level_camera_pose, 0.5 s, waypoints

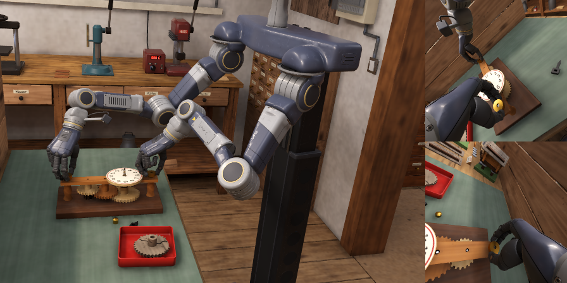R -386 657 1253, 0 100 0, -28 0 -96, 21, tips 14 28 124, 24 64 125, 6 65 125, -10 40 62, -21 39 55. L -138 657 1318, 0 100 0, 99 0 17, 20, tips 16 -29 124, 24 -64 125, 6 -65 125, -10 -40 61, -20 -39 55. Base. Camera 777, 3 38 93, 100 -9 0
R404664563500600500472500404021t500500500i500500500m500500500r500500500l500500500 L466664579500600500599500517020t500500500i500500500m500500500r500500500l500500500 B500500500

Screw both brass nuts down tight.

R404664563500600500404500471006t502512497i499493498m501492497r500501496l500501497 L466664579501600500568499427005t499487496i499507498m500506497r500499496l500499497
